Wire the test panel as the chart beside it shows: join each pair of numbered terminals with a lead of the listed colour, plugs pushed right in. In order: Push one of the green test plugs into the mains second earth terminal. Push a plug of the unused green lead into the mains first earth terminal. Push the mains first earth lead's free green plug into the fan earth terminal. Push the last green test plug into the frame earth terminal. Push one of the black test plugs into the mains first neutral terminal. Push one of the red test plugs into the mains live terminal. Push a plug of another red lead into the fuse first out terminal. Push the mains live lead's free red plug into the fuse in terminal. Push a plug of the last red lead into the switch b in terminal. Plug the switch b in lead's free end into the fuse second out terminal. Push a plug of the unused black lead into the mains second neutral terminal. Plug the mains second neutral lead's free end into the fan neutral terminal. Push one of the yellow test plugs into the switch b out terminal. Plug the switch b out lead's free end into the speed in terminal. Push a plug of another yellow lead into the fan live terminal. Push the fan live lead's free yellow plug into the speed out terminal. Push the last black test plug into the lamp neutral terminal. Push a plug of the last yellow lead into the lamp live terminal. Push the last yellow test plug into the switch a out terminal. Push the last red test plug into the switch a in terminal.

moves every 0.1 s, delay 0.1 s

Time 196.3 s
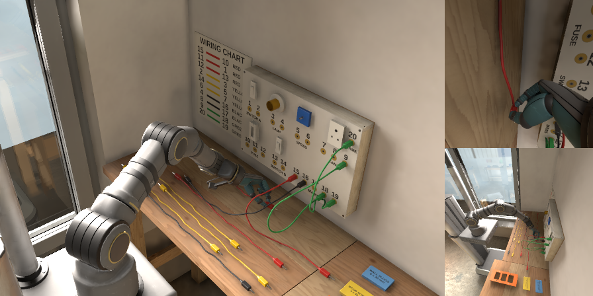C535 R534740526551568448571501570001t512530603i514549604m506537555e468653478

R449493531492480500500t502507498i501494498m500501498
R448495534491479500500t501507498
R451496534490477501500
R457494531491476502500
R467491525492474503500
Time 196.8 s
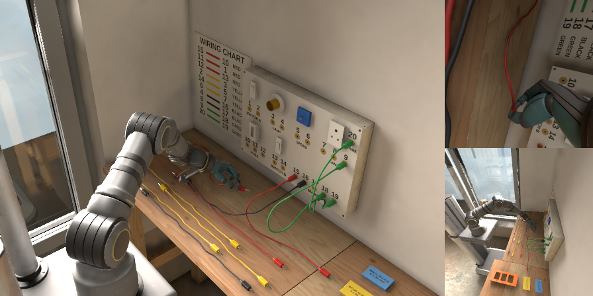C535 R511736541566562458545512589002t513530604i514550604m506538553e459649480

R477487519494474505500
R490483511496473506500
R500480504498473506500t500508498i501493498
R507478498500474507500
R511476494502474507500
